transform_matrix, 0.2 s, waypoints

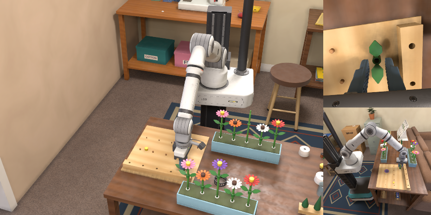R 673 -88 47, -1 1 -100, 98 -20 -1, 25. Base. Camera 1943 80 1279, -80 -16 -58, -18 98 -3
matrix: 0.197 0.980 -0.009 0.673 0.980 -0.197 0.006 -0.088 0.004 -0.010 -1.000 0.047; gripper: 0.025
base: 0.000 0.000 0.000

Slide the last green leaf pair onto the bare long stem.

matrix: 0.212 0.977 -0.009 0.672 0.977 -0.212 0.006 -0.087 0.004 -0.010 -1.000 0.027
